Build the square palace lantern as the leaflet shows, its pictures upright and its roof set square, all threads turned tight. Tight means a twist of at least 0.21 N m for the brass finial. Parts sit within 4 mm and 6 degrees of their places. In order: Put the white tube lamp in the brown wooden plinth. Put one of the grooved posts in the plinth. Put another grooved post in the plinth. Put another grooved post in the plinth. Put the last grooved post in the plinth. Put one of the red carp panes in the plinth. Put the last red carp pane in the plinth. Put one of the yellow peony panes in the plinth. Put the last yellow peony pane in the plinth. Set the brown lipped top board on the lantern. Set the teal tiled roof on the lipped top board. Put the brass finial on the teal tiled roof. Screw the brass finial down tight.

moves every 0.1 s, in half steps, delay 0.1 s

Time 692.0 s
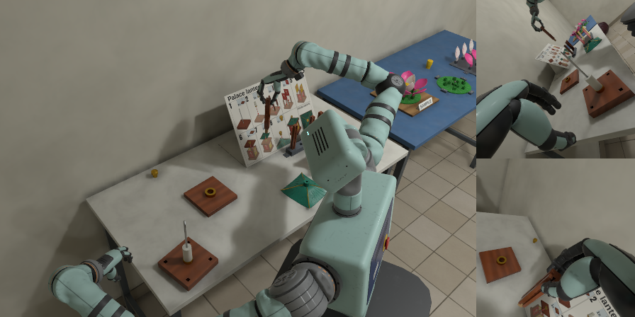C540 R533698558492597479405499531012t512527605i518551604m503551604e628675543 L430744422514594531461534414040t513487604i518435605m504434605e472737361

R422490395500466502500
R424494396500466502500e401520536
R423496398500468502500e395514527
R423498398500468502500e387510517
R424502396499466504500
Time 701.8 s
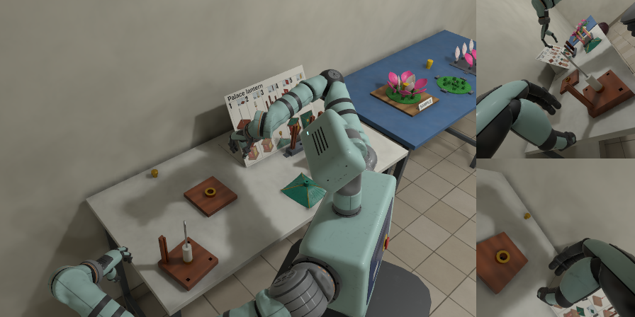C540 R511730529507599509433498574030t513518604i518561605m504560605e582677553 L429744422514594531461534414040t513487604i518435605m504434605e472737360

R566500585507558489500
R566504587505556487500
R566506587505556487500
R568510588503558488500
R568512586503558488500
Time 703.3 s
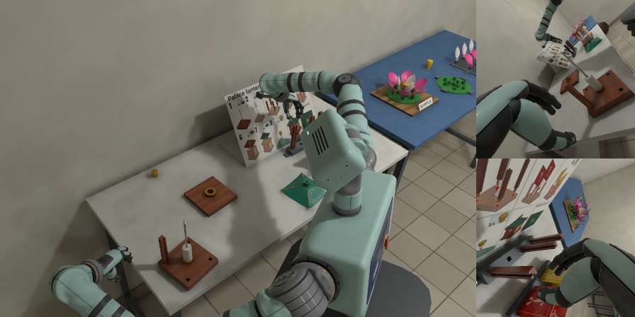C540 R565744598526591469576501565030t513518604i518561605m504560605e597682555 L430744422514594531461534414040t513487604i518435605m504434605e472737360

R507556504502504499500
R502540499
R500520498
hold
hold
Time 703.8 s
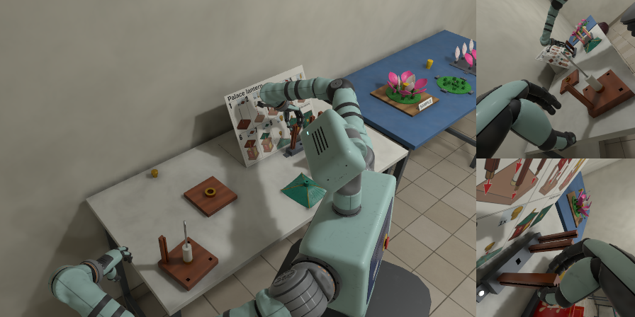C540 R566755599526591468578500563030t513518604i518561605m504560605e593687556 L430744422514594531461534414040t513487604i518435605m504434605e472737360

R502496499
hold
hold
R501498496
R499498496
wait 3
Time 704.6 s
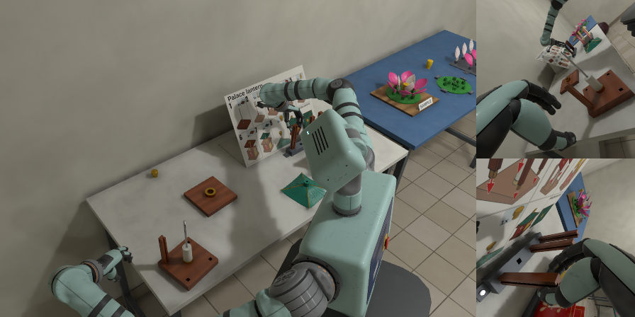C540 R566756599526591468578500563030t513518604i518561605m504560605e593687556 L430744422514594531461534414040t513487604i518435605m504434605e472737360

Rt500503501i501498501m499497501
Rt500504501i501496500m499496500
Rt500505500m500496499
Rt500507500i500495499m500495499
Rt501507499i500495499m500495499
Rt501507499m500496499
Rt501507499i500496499m500496498
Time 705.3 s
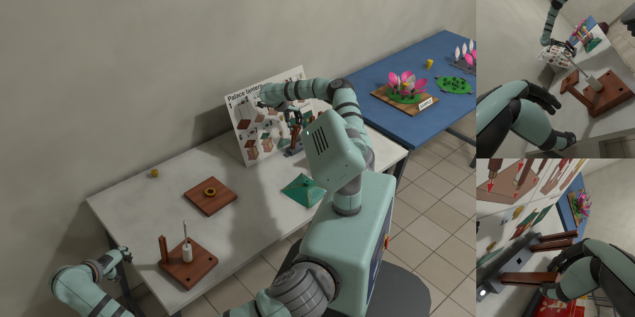C540 R566756599526591468578500563018t513524605i519556605m503555604e593687556 L430744422514594531461534414040t513487604i518435605m504434605e472737360

Rt500507499i499496499m501495498
Rt500508498
Rt499508498
Rm500495498
Rt499508498
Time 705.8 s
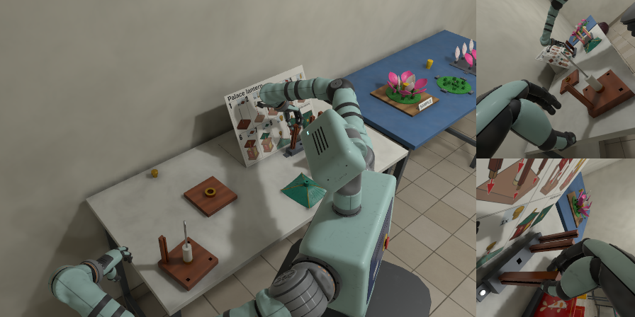C540 R566756599526591468578500563012t513528605i518553605m504552603e593687556 L430744422514594531461534414040t513487604i518435605m504434605e472737360

R501494496
R501482496
R502470499
R502458499
R502452499
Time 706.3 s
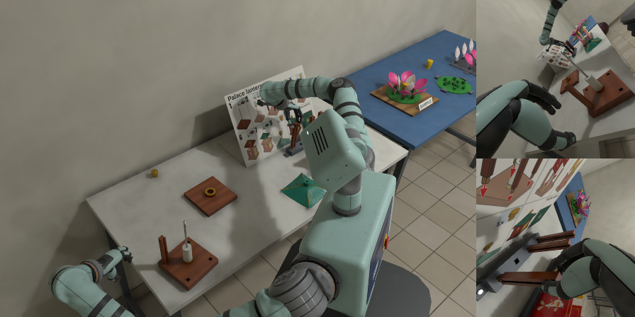C540 R566753599526591468578500563012t513528605i518553605m503552603e594686556 L430744422514594531461534414040t513487604i518435605m504434605e472737360

R502452499
R501456496
R500472498
hold
hold
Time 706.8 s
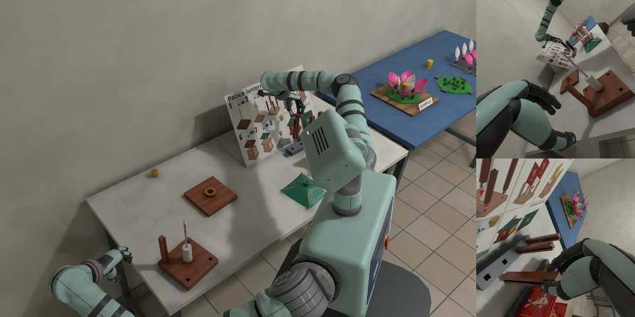C540 R566742599526591468578500563012t513528605i518553605m503551603e596682555 L430744422514594531461534414040t513487604i518435605m504434605e472737360

hold
R503474497
R498450491500496500500
R482434463500480500500e507464489
R465430432500462500500e514452483
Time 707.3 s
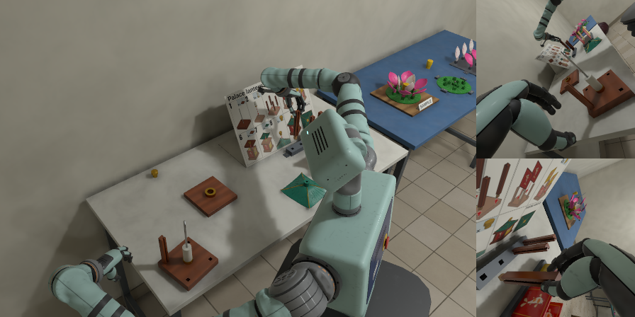C540 R566739599526591468577500563012t513528605i518553605m503551603e597680554 L430744422514594531461534414040t513487604i518435605m504434605e472737360

R453434413500452500500e514456483
R448444406498448500500e508464485
R446452405498446500500e497466487
R447456403498446501500e489464485
R447458403498444501500
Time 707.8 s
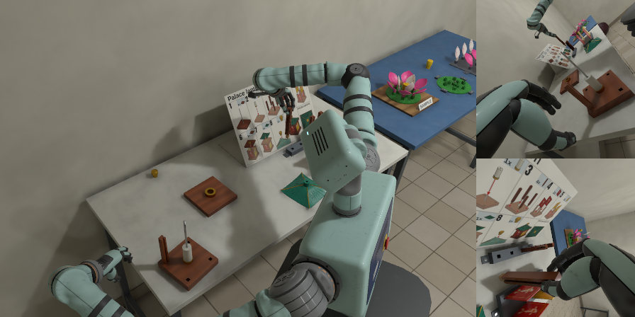C540 R553721577537592484541500591012t513528605i518553605m503551603e601669550 L430744422514594531461534414040t513487604i518435605m504434605e472737360

R449458404498444500500
R449458402498446500500e472462481
R449462402498446500500
R449466404498444500500
R449470404496444501500
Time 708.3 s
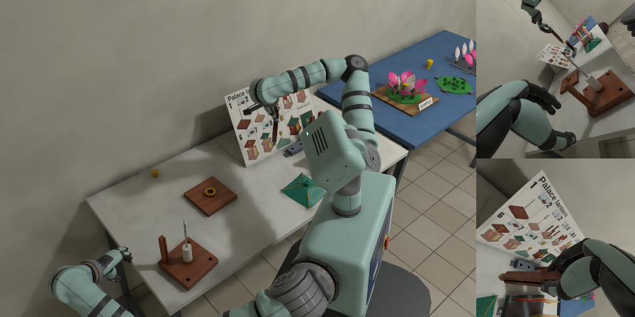C540 R538711552540592504490500599012t513528605i518553605m503551603e595660546 L430744422514594531461534414040t513487604i518435605m504434605e472737360

R450474404496444501500
R450480404498444500500
R450486404498444500500
R450492404496444501500
R450496404496444501500e441504490
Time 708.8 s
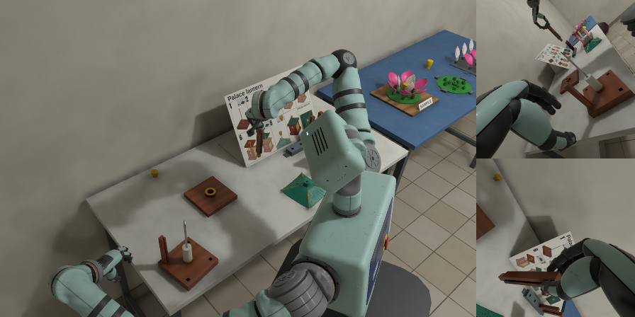C540 R523705527533591523441501581012t513528605i518553605m503551603e584653541 L429744422514594531461534414040t513487604i518435605m504434605e472737360

R450500404496444501500e435510489
R450506404496444501500e431514486
R450512404498442501500e429522488
R452516407498442500500e429530488
R452522407496444499500e427536485
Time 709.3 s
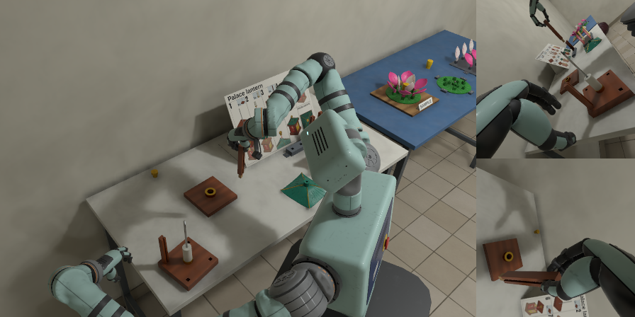C540 R510706504519592535410502544012t513528605i518553605m503551603e566655537 L429744422514594531461534414040t513487604i518435605m504434605e472737360

R452528407496444501500e426548485
R452530407498444501500e424558484
R452534409498442501500
R452536407496442501500
R453538409496444499500
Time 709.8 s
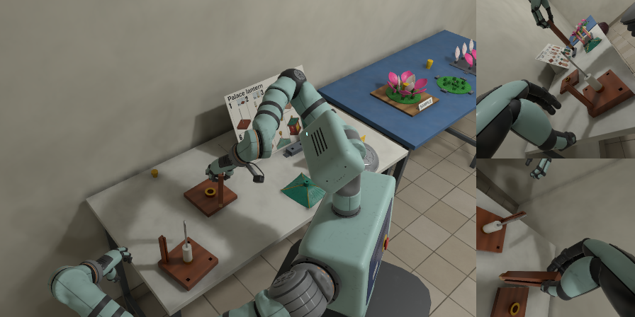C540 R493714476498592539401503488012t513528605i518553605m503551603e546667531 L429744422514594531461534414040t513487604i518435605m504434605e472737360

R453540409498442500500
R452542409498442501500
R452546409496442501500
R453554411496444501500
R456564418498448501500
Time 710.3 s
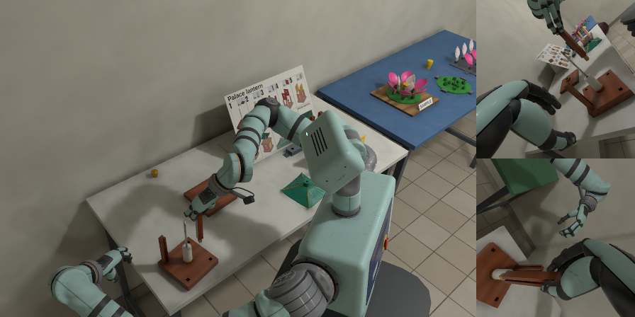C540 R478726451480593532421505439011t513528605i518553605m503551603e529687521 L429744422514594531461534414040t513487604i518435605m504434605e472737360

R470578444498464501500
R486584470497480503500
R499566487
R502540499
R504518499
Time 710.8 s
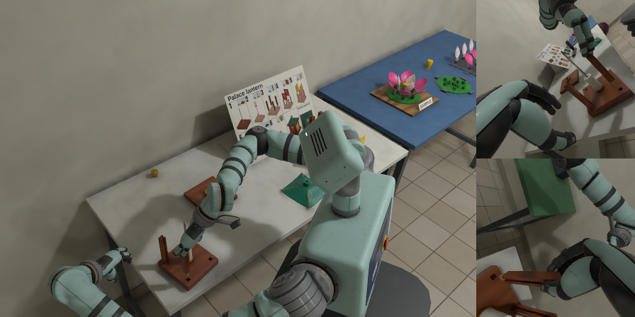C540 R470745438472593525441504419011t513528605i518553605m503551603e524707514 L429744422514594531461534414040t513487604i518435605m504434605e472737360

R502504499500498500500
R502498500
hold
hold
hold
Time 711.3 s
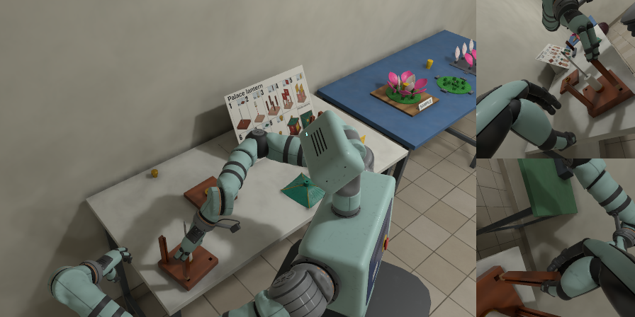C540 R470748438472593524442503419011t513528605i518553605m503551603e524709514 L429744422514594531461534414040t513487604i518435605m504434605e472737360

R503496503
R505496503
hold
hold
hold
R503504503
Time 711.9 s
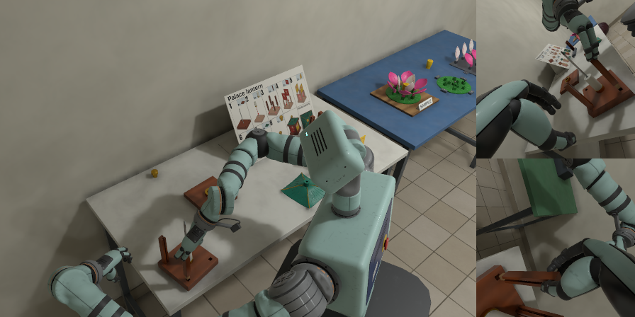C540 R471748438472593524442503419011t513528605i518553605m503551603e524709515 L429744422514594531461534414040t513487604i518435605m504434605e472737360

R505510503
R505508503
hold
hold
hold
R502504499
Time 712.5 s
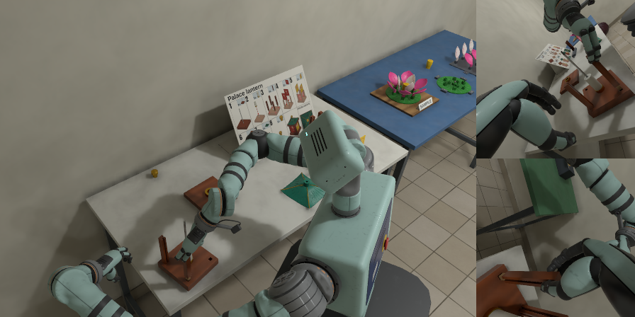C540 R471750439472593524442503419011t513528605i518553605m503551603e525710515 L429744422514594531461534414040t513487604i518435605m504434605e472737360

R502510499
hold
R503500503
hold
hold
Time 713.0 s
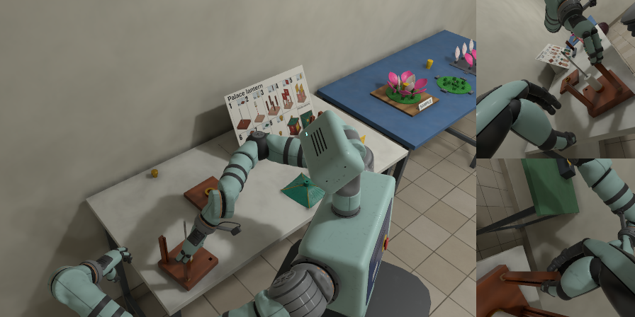C540 R471752439472593524442503419011t513528605i518553605m503551603e525711515 L429744422514594531461534414040t513487604i518435605m504434605e472737360

R500502498500500498500
R499510498501500496500
R500512500
R502512500
R504506501
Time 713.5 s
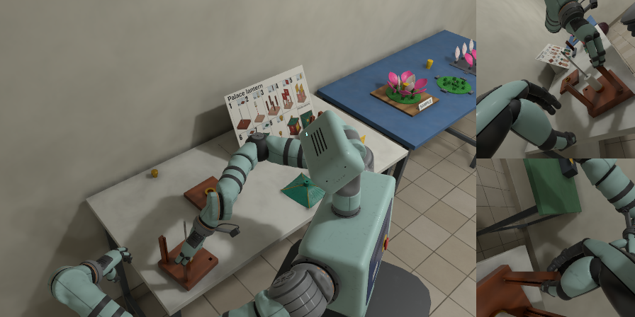C540 R470754438473593525442505419011t513528605i518553605m503551603e525712514 L429744422514594531461534414040t513487604i518435605m504434605e472737360

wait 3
Rt500504499i500498500m500498499
Rt501500500i500500501m500499500
Rt500499500i500501500m500501500
Rt500499500i500502500m500502500
Rt500498500i500503499m500503500
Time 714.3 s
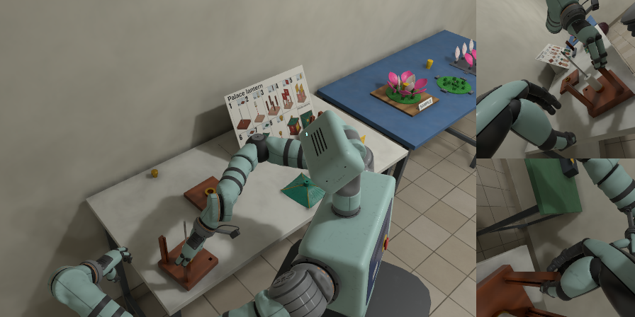C540 R471755438473593525442505419013t513526605i518554605m503552603e525713514 L429744422514594531461534414040t513487604i518435605m504434605e472737360

Rt500497500i500503500m500503500
Rt500496500m500503501
Rt500496499
hold
Rm500501501
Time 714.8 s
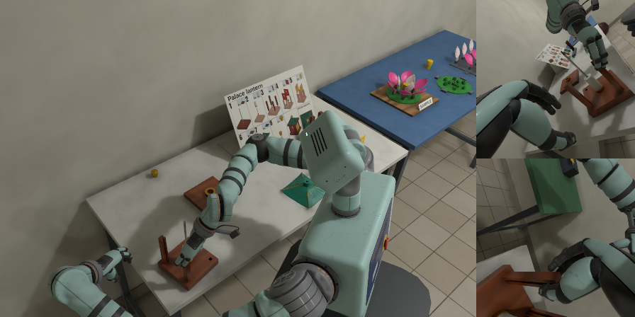C540 R471755438473593525442505419022t513522605i518557605m503556604e525713514 L429744422514594531461534414040t513487604i518435605m504434605e472737360

Rm500501501
hold
Rm500501500
hold
Ri500501500
Re505530495
Re511564488
Re515582481
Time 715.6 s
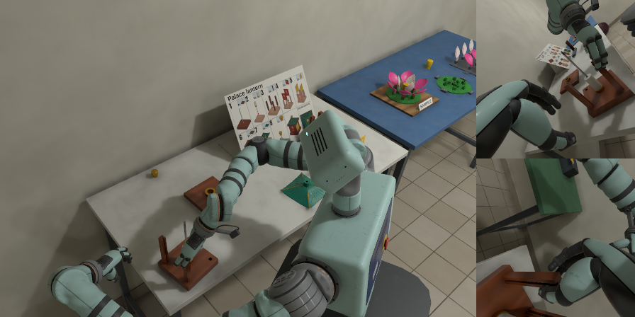C540 R471755438473593525442505419024t512521604i518558605m503558605e525716514 L429744422514594531461534414040t513487604i518435605m504434605e472737360

Re517586471
R502494500t500497500i500503500m500503500e516574469
R507480496e502522482
R514462493e487470501
R523440497500502500500e483448510
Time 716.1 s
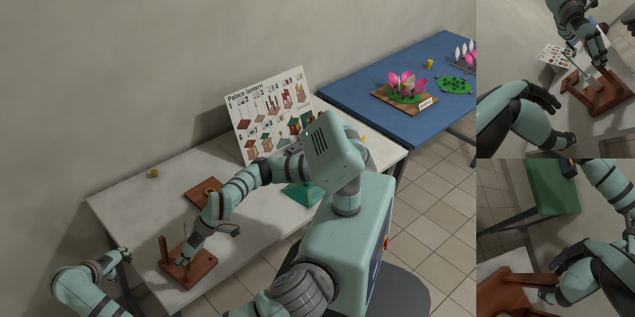C540 R471753438473593524442505419029t512519604i518560605m503560605e528733508 L429744422514594531461534414040t513487604i518435605m504434605e472737360

R531430509498506500500
R539434546497516497500
R546442583495524495500
R550450604494528492500
R548454610494528492500e549466588
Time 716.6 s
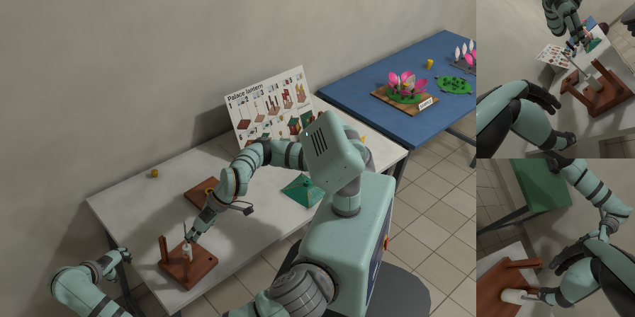C540 R481737449479595525432503427030t512518604i518561605m503561605e529720518 L429744422514594531461534414040t513487604i518435605m504434605e472737360

R548458610494528492500e559468584
R549460608494528492500e567466581
R549460608494528492500e578464580
R548460610492530492500e587466574
R548462612491530494500e596470565
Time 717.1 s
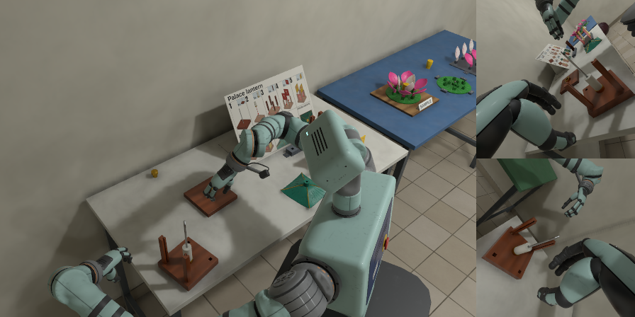C540 R493727476489597522417503445030t512518604i518561605m503561605e546710541 L429744422514594531461534414040t513487604i518435605m504434605e472737360

R550464610491528494500e602474557
R552466611491528494500e610476548
R554470611493530496500e615476537
R557474610493530496500e621478528
R558478610491530496500e623480517
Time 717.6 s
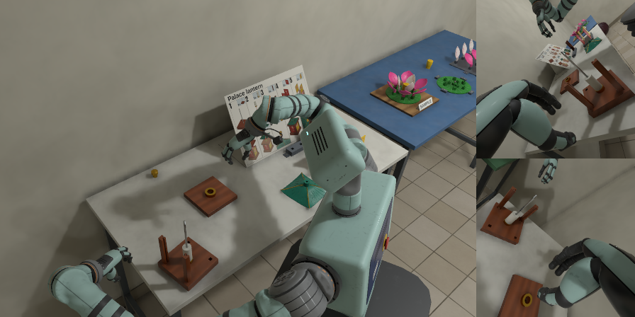C540 R508718509498599514404502472030t512518604i518561605m503561605e576703556 L429744422514594531461534414040t513487604i518435605m504434605e472737360

R560482611490530498500e626480505
R563488607490530498500e627474493
R566494606490530498500e618470480
R565496601492530500500e600494478
R567500600494530501500e570536483 Le499498504
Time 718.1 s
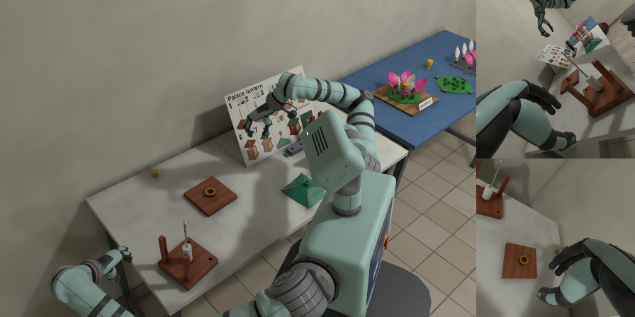C540 R525715538502600504400502499030t512518604i518561605m503561605e611697555 L430744422514594531461534414040t513487604i518435605m504434605e472737360

R572506603492530498500e550560487
R574512604492530500500
R575516600492530500500
R578520596492530500500
R579524594494530501500e529548480
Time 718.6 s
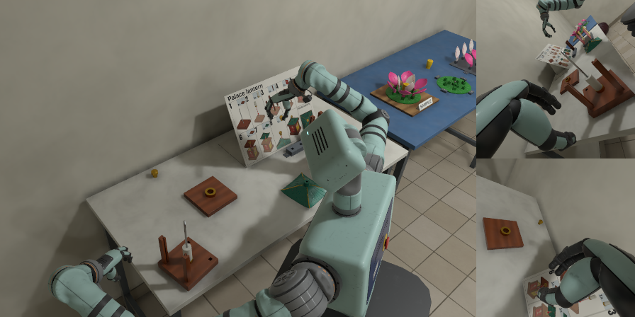C540 R545718565499600494403501526030t512518604i518561605m503561605e627713551 L429744422514594531461534414040t513487604i518435605m504434605e472737360

R579528592494530501500e523546481
R580532590493528503500e519540482
R581534591493528503500e514534485
R582534589493530503500e507530487
R582534589493530503500e502524490
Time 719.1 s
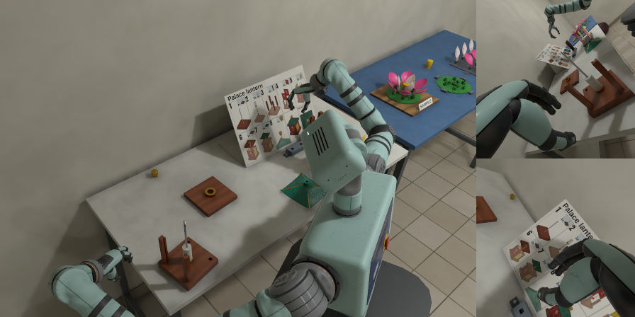C540 R564726587494599488412500548030t512518604i518561605m503561605e633725545 L430744422514594531461534414040t513487604i518435605m504434605e472737360

R582534589493528504500e495518497
R580536587495528505500e489514502
R578540586497530505500e486508505
R577544584497528505500e480504508
R572552576497526503500e475502511
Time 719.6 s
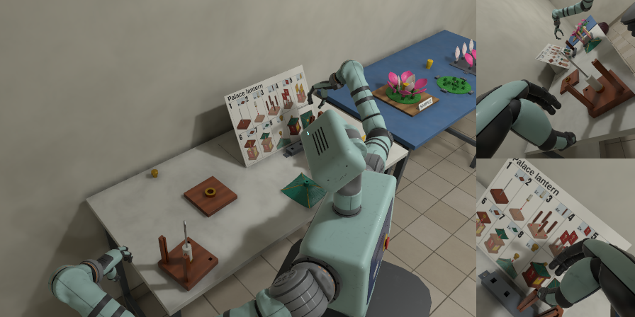C540 R588737614483597483430500571030t512518604i518561605m503561605e632730544 L430744422514594531461534414040t513487604i518435605m504434605e472737361

R546558548500518502500
R517562516
R504554501
R503540497
R503522497
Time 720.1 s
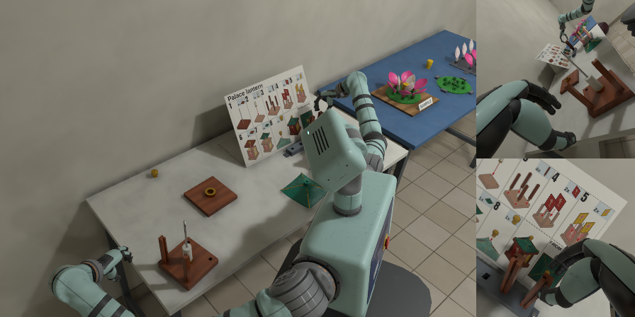C540 R596753622479596483437500578030t512518604i518561605m503561605e628734545 L430744422514594531461534414040t513487604i518435605m504434605e472737361

hold
hold
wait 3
R499494496
hold
R499496496
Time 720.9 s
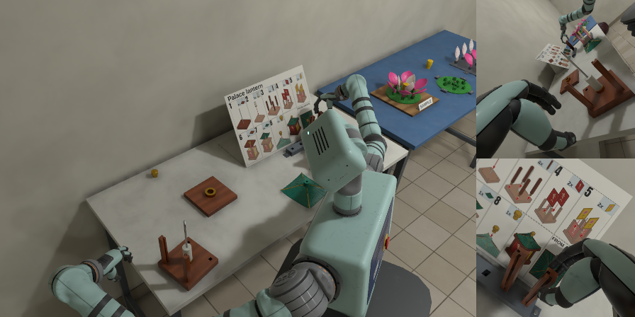C540 R596755622480597484437500578030t512518604i518561605m503561605e628736544 L430744422514594531461534414040t513487604i518435605m504434605e472737361

hold
hold
Rt500502500i500498500m500497500
Rt499502501i501498500
Rt500504500i501497500m500496499
Rt500505500i501497500m500495499
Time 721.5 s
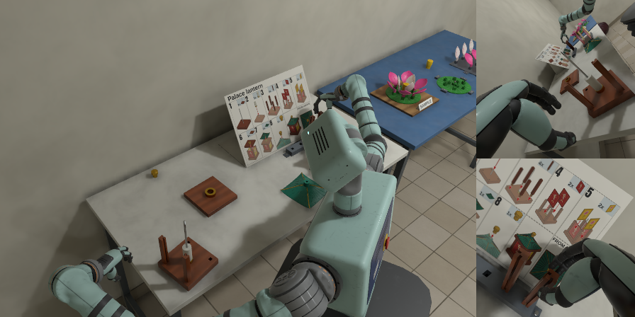C540 R595755622480597484437500578027t512519604i518559605m503559605e628736544 L430744422514594531461534414040t513487604i518435605m504434605e472737361

Rt501506500i500497500
Rt501505500i500497500m500496499
Rt501505500i499496500m500496499
Rt501506499i499496499m500496499
Rt501506499i499496499m500496499
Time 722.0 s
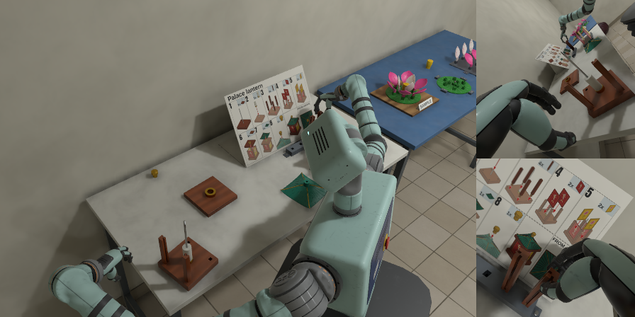C540 R595755622480597484437500578015t513526605i519555605m503553604e628736544 L430744422514594531461534414040t513487604i518435605m504434605e472737361

Rt500507499i500495499m501496499
Rt499508498
Rt499509498
R503494497
R503484497
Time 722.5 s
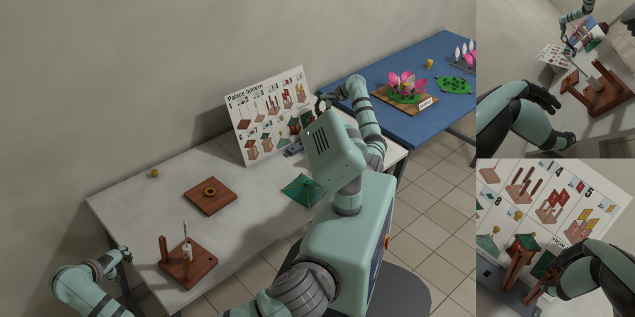C540 R595755622480597484437500578012t513527605i519552605m504551604e628736544 L430744422514594531461534414040t513487604i518435605m504434605e472737361

R500470498
R500458498
R501452496
R501450496
R500454498
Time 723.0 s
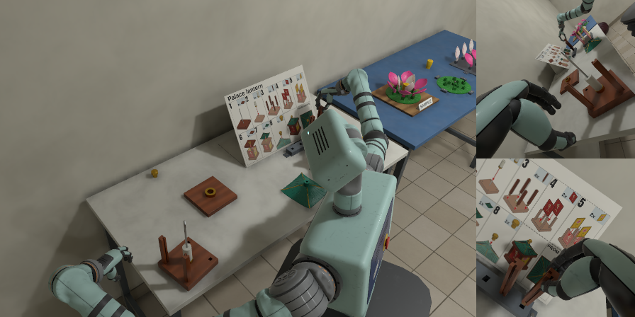C540 R596747622480597484437500578012t513528605i519552605m504552604e629732545 L430744422514594531461534414040t513487604i518435605m504434605e472737361

R500470498
hold
hold
hold
hold
Re491504504
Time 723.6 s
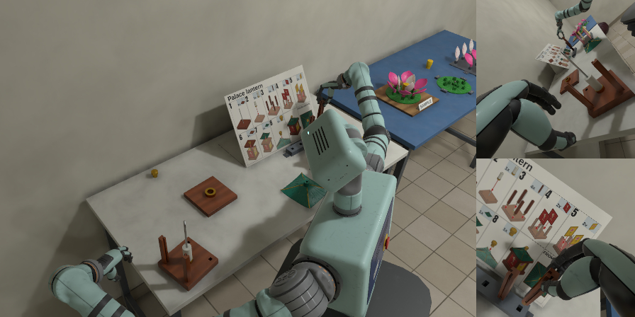C540 R596742622480597484437500578012t513528605i519552605m504552604e629728546 L430744422514594531461534414040t513487604i518435605m504434605e472737361

Re471516508
Re455526510
Re446524512
Re442518513
R501486496e456504512
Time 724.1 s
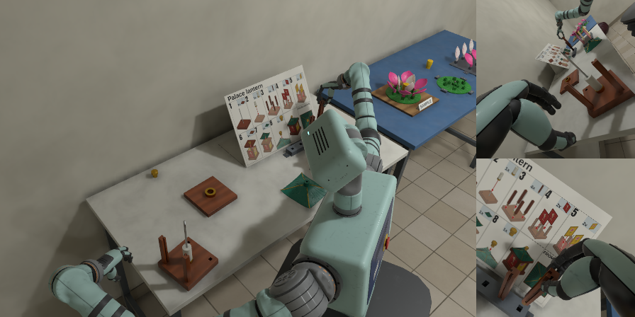C540 R596742622479597484437500578011t513528605i519552605m504552604e621733548 L430744422514594531461534414040t513487604i518435605m504434605e472737361

R501466496e487484511
R501436496e503462515
R501404496
R493388486
R475390465
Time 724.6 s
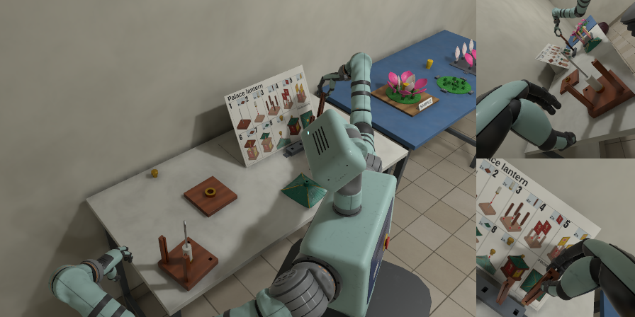C540 R595732622480597484437500578011t513528605i519552605m504552604e617726551 L430744422514594531461534414040t513487604i518435605m504434605e472737360

R455408444500498500500
R440436424500496500500
R429462409498496501500e523514489
R422482404498494501500e519518490
R420492403e516514491
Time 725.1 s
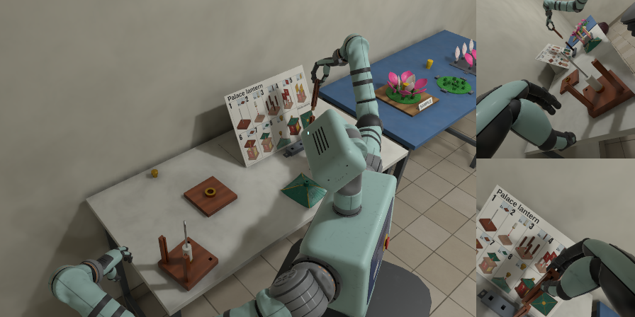C540 R582709606481597484436500577011t513528605i519552605m504552604e623720551 L430744422514594531461534414040t513487604i518435605m504434605e472737361

R420496401498494501500e514506493
R420496401497494503500e505500497
R420496401497494503500e495494503
R420498401e492486506
R420498403498496501500e489476510
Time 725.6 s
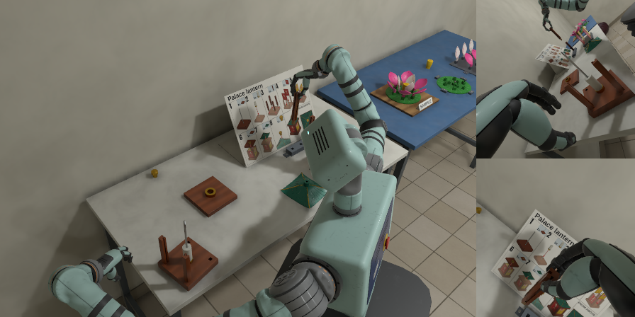C540 R562708583482597484433500574011t513528605i519552605m504552604e626721550 L430744422514594531461534414040t513487604i518435605m504434605e472737361

R420496403498494501500e485464513
R422496402499494504500e474456514
R422496402499494504500e472440514
R420496401497494503500e464422512
R425498407497494503500e457416508
